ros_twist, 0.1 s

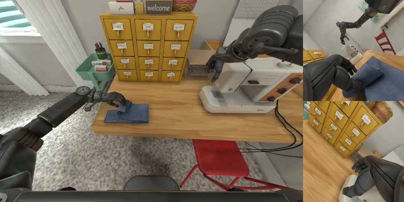R 491 -243 1022, -1 0 -100, 100 0 -1, 53, tips 13 6 105, 18 72 106, 3 72 105, -11 72 103, -24 74 92. L 502 175 806, 0 -63 -78, 1 78 -63, 25, tips 13 -19 105, 18 -57 106, 3 -57 106, -10 -57 102, -23 -58 92. Base. Camera 132 0 1266, 66 0 -75, 0 -100 0

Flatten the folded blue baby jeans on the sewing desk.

right_twist: {linear: {x: 0.000, y: 0.000, z: 0.000}, angular: {x: 0.00, y: 0.00, z: 0.00}}
right_gripper: {position: 0.053}
right_thumb: {thumb_x: 0.000, thumb_y: 0.000, thumb_z: 0.000}
right_index: {index_x: 0.000, index_y: 0.000, index_z: 0.000}
right_middle: {middle_x: 0.000, middle_y: 0.000, middle_z: 0.000}
right_ring: {ring_x: 0.000, ring_y: 0.000, ring_z: 0.000}
right_little: {little_x: 0.000, little_y: 0.000, little_z: 0.000}
left_twist: {linear: {x: -0.004, y: 0.025, z: 0.004}, angular: {x: 0.00, y: 0.00, z: 0.00}}
left_gripper: {position: 0.032}
left_thumb: {thumb_x: 0.000, thumb_y: 0.039, thumb_z: 0.002}
left_index: {index_x: 0.000, index_y: -0.053, index_z: 0.000}
left_middle: {middle_x: 0.000, middle_y: -0.060, middle_z: 0.000}
left_ring: {ring_x: 0.000, ring_y: -0.057, ring_z: -0.001}
left_little: {little_x: 0.000, little_y: -0.053, little_z: 0.001}
cmd_vel: {linear: {x: 0.000, y: 0.000}, angular: {z: 0.00}}
